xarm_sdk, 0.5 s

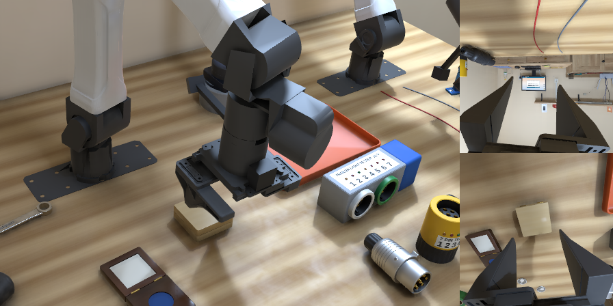R 262 -218 931, -10 1 -100, -1 100 1, 75. L 359 300 960, 85 -10 -52, 22 96 17, 75. Camera 784 -625 1487, -62 51 -60, 59 81 8
right.set_servo_cartesian([261.6, -218.2, 931.4, 179.2, -5.5, -179.3])
right.set_gripper_position(849)
left.set_servo_cartesian([359.4, 299.8, 960.0, 161.5, 57.1, 151.3])
left.set_gripper_position(850)

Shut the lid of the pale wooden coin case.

right.set_servo_cartesian([242.2, -217.2, 970.7, 179.4, 7.1, -179.1])
right.set_gripper_position(843)
left.set_servo_cartesian([359.4, 299.7, 960.1, 161.5, 57.1, 151.3])
